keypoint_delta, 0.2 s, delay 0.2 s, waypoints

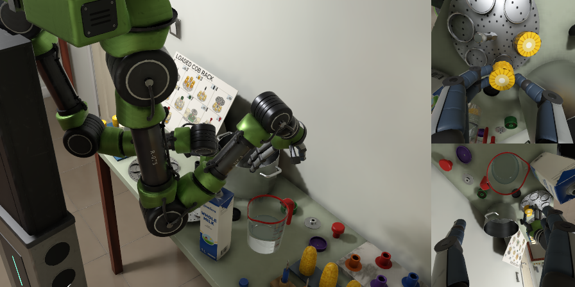R 192 735 981, -9 94 34, -96 1 -28, 126, tips 0 -75 145, 12 74 147, -12 74 147. L 9 953 1136, 0 100 0, 29 0 96, 35, tips 0 26 145, 12 -25 146, -12 -26 146. Base. Camera 1902, 2 57 82, 100 -3 0

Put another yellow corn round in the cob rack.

R499500500502499500501501502t500499500i500500500m500500500 L500507502496500485504500512t500487497i500508498m500510497 B500500500
